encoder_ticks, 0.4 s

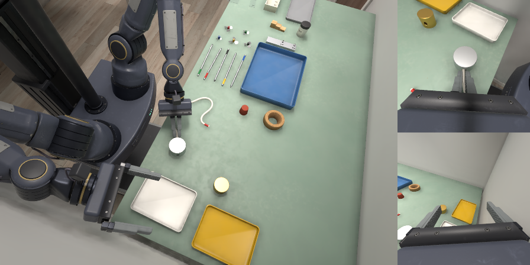R joints 2 -33 -16 132 40 19 90, 384 -311 255, 93 15 -34, 24 -94 24, 110. L joints -6 26 25 135 49 0 88, 337 -42 32, 25 -62 -74, -93 -37 0, 7. Torso joints 407. Camera 486 -357 764, -9 42 -90, 95 30 4
2068,1677,1867,3545,2505,2264,3078,110,1975,2338,2332,3580,2602,2044,3045,7,407

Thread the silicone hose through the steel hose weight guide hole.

2068,1677,1867,3545,2505,2264,3078,110,1977,2339,2333,3581,2601,2044,3045,24,407
